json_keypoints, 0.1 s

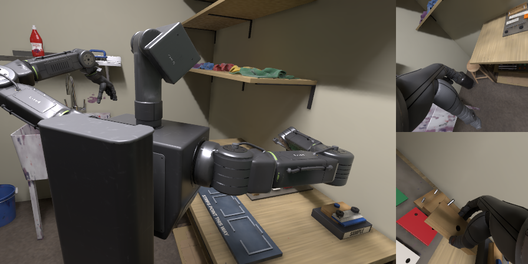R 622 -407 114, 0 0 -100, 69 -72 1, 41, tips 12 11 105, 20 65 105, 5 65 105, -9 35 47, -18 35 43. L 379 449 374, 0 0 -100, -100 0 0, 81, tips 13 10 103, 18 -89 104, 3 -90 105, -11 -90 102, -24 -88 86. Base. Camera -364 -287 559, 89 34 -31, 37 -93 6
{"right": {"points": [621.6, -406.5, 234.3, 601.1, -385.1, 114.1, 643.2, -429.1, 114.5], "thumb": [12.5, 11.3, 104.6], "index": [19.7, 64.9, 105.2], "middle": [4.8, 64.8, 105.3], "ring": [-8.8, 35.2, 46.8], "little": [-18.4, 35.4, 42.5]}, "left": {"points": [379.8, 449.0, 494.2, 329.1, 448.8, 374.4, 429.7, 448.8, 374.1], "thumb": [12.6, 10.4, 103.3], "index": [17.7, -89.1, 104.2], "middle": [3.4, -89.6, 105.2], "ring": [-10.5, -90.1, 102.1], "little": [-23.6, -87.9, 85.7]}, "base": [0.0, 0.0, 0.000]}

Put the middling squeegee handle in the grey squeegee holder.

{"right": {"points": [598.0, -385.7, 234.7, 578.6, -374.5, 114.5, 618.5, -397.8, 114.8], "thumb": [13.3, 31.3, 101.4], "index": [18.9, 54.9, 103.5], "middle": [5.2, 54.9, 102.2], "ring": [-9.0, 35.4, 46.6], "little": [-17.9, 34.6, 43.1]}, "left": {"points": [378.6, 448.6, 494.8, 328.1, 448.4, 374.8, 428.7, 448.4, 374.7]}}
